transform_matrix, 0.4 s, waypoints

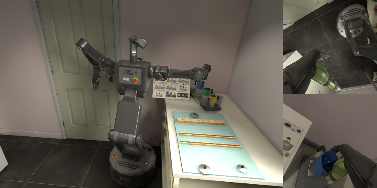R 437 -621 167, 1 1 -100, 100 0 1, 70, tips 15 6 125, 24 92 126, 6 91 125, -10 40 61, -21 40 56. L 25 379 162, -88 -37 -30, -21 -25 94, 96, tips 15 12 123, 21 -106 124, 4 -106 125, -13 -107 122, -28 -104 102. Base. Camera -1320 -438 785, 88 23 -42, 27 -96 2
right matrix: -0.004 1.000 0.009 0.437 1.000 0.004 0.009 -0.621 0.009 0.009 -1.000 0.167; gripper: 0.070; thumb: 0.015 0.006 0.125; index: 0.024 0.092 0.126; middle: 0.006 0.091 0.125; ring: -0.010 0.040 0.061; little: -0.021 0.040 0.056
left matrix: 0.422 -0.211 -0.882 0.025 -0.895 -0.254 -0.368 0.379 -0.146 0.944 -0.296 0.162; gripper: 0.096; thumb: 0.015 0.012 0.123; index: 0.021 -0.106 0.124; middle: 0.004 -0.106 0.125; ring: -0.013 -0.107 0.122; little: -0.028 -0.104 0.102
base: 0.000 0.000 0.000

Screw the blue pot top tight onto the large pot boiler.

right matrix: 0.487 0.873 0.001 0.436 0.873 -0.487 0.011 -0.619 0.010 -0.004 -1.000 0.166; gripper: 0.056; thumb: 0.016 0.030 0.123; index: 0.023 0.079 0.126; middle: 0.006 0.076 0.123; ring: -0.010 0.041 0.058; little: -0.021 0.041 0.053
left matrix: 0.416 -0.218 -0.883 0.024 -0.897 -0.256 -0.359 0.379 -0.147 0.942 -0.302 0.162
